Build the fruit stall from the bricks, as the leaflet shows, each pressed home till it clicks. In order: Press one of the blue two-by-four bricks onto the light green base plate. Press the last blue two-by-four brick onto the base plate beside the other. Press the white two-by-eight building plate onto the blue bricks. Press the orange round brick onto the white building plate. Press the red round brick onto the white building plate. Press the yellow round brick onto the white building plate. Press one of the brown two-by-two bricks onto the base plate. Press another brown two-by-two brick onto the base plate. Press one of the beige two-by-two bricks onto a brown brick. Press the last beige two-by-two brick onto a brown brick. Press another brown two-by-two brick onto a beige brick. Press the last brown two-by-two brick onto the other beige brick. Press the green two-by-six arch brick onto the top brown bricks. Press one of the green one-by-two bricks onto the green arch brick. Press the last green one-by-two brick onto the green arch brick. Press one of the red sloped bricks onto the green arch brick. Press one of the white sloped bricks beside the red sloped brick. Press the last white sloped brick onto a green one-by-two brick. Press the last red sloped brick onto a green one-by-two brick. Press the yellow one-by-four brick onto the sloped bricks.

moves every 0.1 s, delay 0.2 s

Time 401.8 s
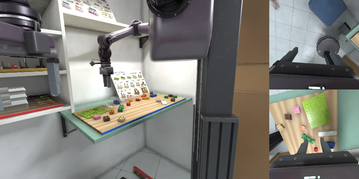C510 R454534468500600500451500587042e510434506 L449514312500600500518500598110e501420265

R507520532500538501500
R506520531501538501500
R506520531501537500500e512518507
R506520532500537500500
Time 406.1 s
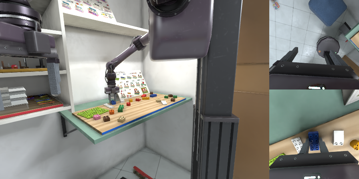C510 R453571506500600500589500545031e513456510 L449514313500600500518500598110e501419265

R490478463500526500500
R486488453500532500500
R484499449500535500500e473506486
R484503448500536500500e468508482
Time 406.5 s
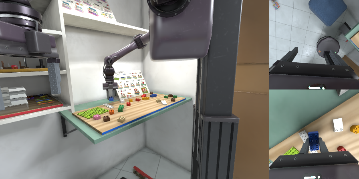C510 R451560497499600500597501524031e513453510 L449514313500600500518500598110e501419265

R485503449500536500500
R486504452499534500500
R488506457499531500500
R492511469499523500500
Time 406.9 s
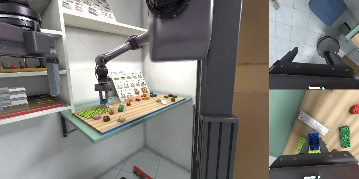C510 R443561474500600501596501470031e502457503 L449514312500600500518500598110e501420266

R495514483500513501500
R498509493500506501500
hold
R502500501
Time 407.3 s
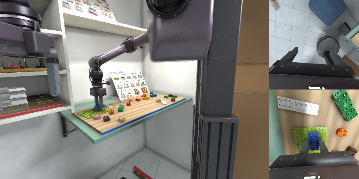C510 R438566460500600500580500440031e494463496 L449514312500600500518500598110e501420265

hold
hold
hold
hold
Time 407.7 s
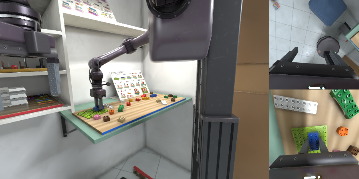C510 R438567459499600500578501438031e494463496 L449514312500600500518500598110e501420265

R502499501
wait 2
R501499500
hold
R500500500
R500503499500499499500
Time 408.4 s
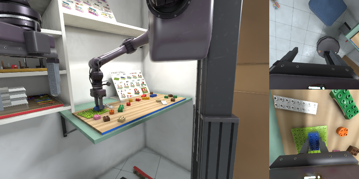C510 R438566459499600500579501438031e494463496 L449514312500600500518500598110e501420265

R501505498
R501504499
R501504501
R501505501
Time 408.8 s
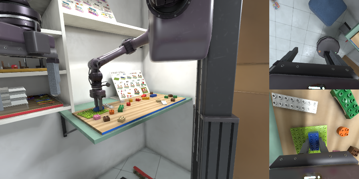C510 R438568459500600500579500439031e493464495 L449514312500600500518500598110e501420265

R501508501
R501511501
R501512501
hold
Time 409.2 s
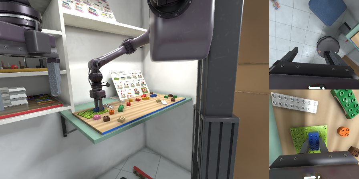C510 R438568459500600500579500439031e492464494 L450514312500600500518500598110e501420266

hold
hold
R502506501
R502501502
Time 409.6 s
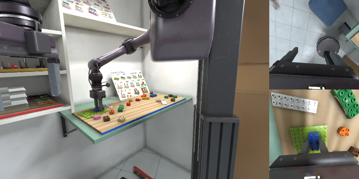C510 R438568459500600500579500439031e492464494 L450514312500600500518500598110e501420266

R502500502
R503500502
hold
R503500502
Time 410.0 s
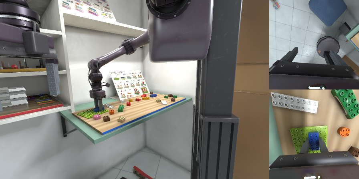C510 R438569459501600500579500439031e493464495 L449514312500600500518500598110e501420266

R501503500e498500497
R500506499e497500496
R500509499e496503495
R500511500
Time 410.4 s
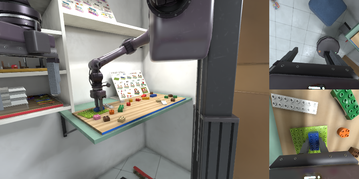C510 R439569459500600500579500439031e493464495 L449514312500600500518500598110e501420265

hold
hold
hold
R500504500
R500500500500500501510
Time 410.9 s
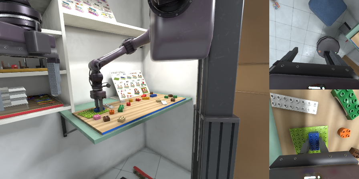C510 R439569459500600500579500439031e492464494 L449514312500600500518500598110e501420266

R500499500
hold
R501499499
R502497499
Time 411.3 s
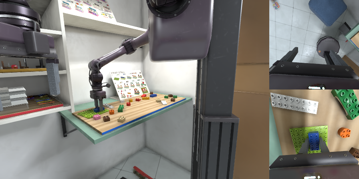C510 R438569459500600500579500439040e493464495 L449514312500600500518500598110e501420266

R501486500
R503476503500500500505
R512475511500501500500
R524479521
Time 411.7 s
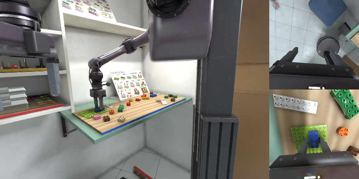C510 R438565459499600500579501439046e493463495 L449514312500600500518500598110e501420265

R535488532499502500500
R542496539499503500500e542492527
R545500541500503499500
R544500540500503500500
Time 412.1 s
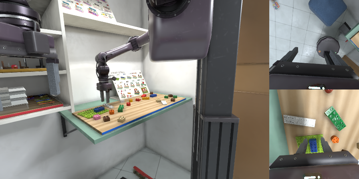C510 R450558470499600500577500437046e504458505 L449514312500600500518500598110e501420265

R544501540500502500500
R544500540500502500500
R545500540500503499500
R544500540500503499500
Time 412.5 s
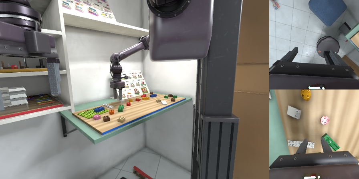C510 R470558488499600500575500434046e527455514 L449514313500600500518500598110e501420266

R544500540500503500500
R544500540500503500500
R544500539500502500500
R544500540500502500500e539495491
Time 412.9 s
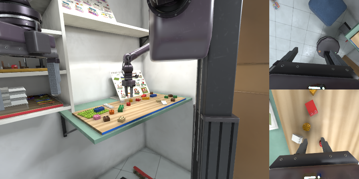C510 R492558508500600500571500430046e556452515 L449514313500600500518500598110e501420266

R544500540500503500500e536497490
R543500539501503500500e532497490
R543499539501503500500e525496490
R544500540500503500500e519494491
